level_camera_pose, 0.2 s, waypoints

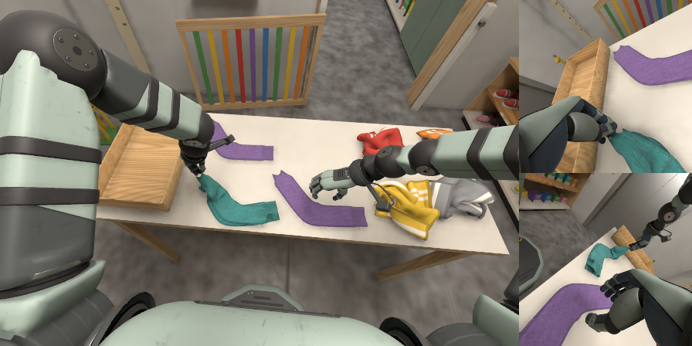R 183 583 285, -1 100 0, -98 -1 18, 40, tips 13 13 104, 18 65 105, 4 66 105, -11 66 102. L -174 592 381, 13 98 -15, 66 -20 -72, 0, tips 12 -40 104, 18 -42 105, 2 -41 107, -10 -38 102. Base. Head 5 58. Camera 686, 0 85 53, 100 0 0
R546646321499600500402499518040t500500500i500500500m500500500r500500500 L457648345513598485566480428000t500500500i500500500m500500500r500500500 B500500500 E500500

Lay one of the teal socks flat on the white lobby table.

R546646321499600500402499518039 L457644349506599491565489425000t505474485i498518491m503512493
